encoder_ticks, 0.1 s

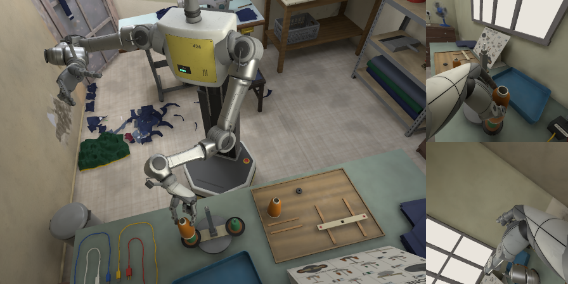R joints 26 79 -3 126 -104 22 -66, 533 -184 606, 23 97 8, 97 -22 -5, 104, tips 9 -10 133, 25 112 135, 7 113 135, -11 113 131. L joints 36 -1 -23 77 -42 -106 137, 718 196 201, 66 18 -73, 26 -97 0, 25, tips 14 -20 134, 16 -74 135, 7 -48 68, -11 -47 60. Torso joints 824. Base. Camera 965 495 1104, -54 -29 -79, -37 92 -9
2346,2950,2016,3482,860,2303,1300,104,9,-10,133,25,112,135,7,113,135,-11,113,131,2460,2035,1791,2923,1572,840,3604,25,14,-20,134,16,-74,135,7,-48,68,-11,-47,60,824,0,0,2048

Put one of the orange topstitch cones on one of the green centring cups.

2346,2950,2017,3481,860,2303,1300,104,9,-10,133,25,112,135,7,113,135,-11,113,131,2441,2033,1786,2897,1568,871,3633,9,16,-40,130,18,-57,130,7,-48,67,-11,-47,60,824,0,0,2048
